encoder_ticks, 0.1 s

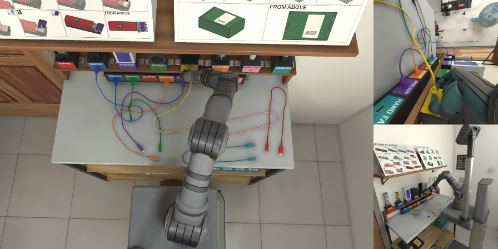R joints 13 46 -4 88 -102 -58 4, 604 1 131, 65 13 -75, -7 99 11, 3, tips 11 28 91, 16 48 91, 6 38 53. Torso joints 578. Base. Camera 86 -4 1145, 29 1 -96, 2 -100 0
2199,2567,2003,3053,893,1391,2097,3,11,28,91,16,48,91,6,38,53,578,0,0,2048

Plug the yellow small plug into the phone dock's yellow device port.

2198,2523,2038,3154,1052,1511,2056,0,16,52,75,20,27,73,6,38,53,578,0,0,2048
